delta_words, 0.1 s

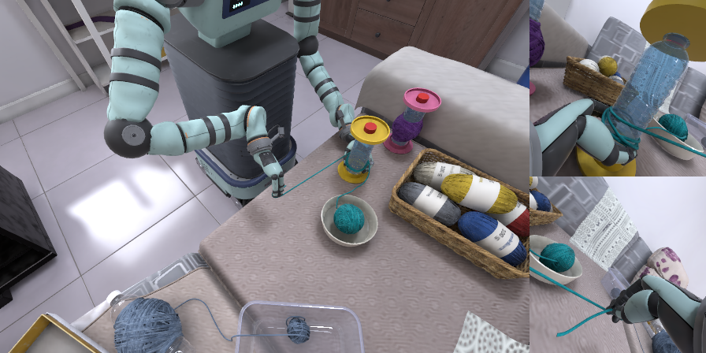R 12 567 357, 14 90 -41, 30 -43 -85, 0, tips 12 44 102, 19 37 104, 3 36 105. L 257 642 500, -43 26 -87, -90 0 44, 45, tips 14 -14 104, 18 -73 107, 4 -72 105. Camera 677, -3 81 59, 100 4 0

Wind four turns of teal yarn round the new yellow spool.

R right 9 up 1 away 1 ccw 2t504513493i497489494m502494497 L down 2 tipaway 0 close 15t500481496i500505500m500512498
